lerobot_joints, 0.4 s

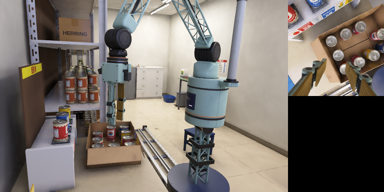R joints -29 48 100 0 31 67, 737 387 965, 2 1 -100, -62 -78 -2, 60. Torso joints 250. Base. Camera 869 1215 1244, -29 -93 -21, -96 29 4
{"j1.pos": -28.8, "j2.pos": 48.1, "j3.pos": 100.1, "j4.pos": -0.3, "j5.pos": 30.7, "j6.pos": 67.3, "grip.pos": 34, "t1.pos": 249.8, "forward.pos": 0.0, "left.pos": 0.0, "turn_left.pos": 0.0}

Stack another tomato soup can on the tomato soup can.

{"j1.pos": -29.9, "j2.pos": 50.9, "j3.pos": 107.5, "j4.pos": 0.0, "j5.pos": 21.8, "j6.pos": 78.1, "grip.pos": 34, "t1.pos": 249.8, "forward.pos": 0.0, "left.pos": -0.2, "turn_left.pos": 0.0}
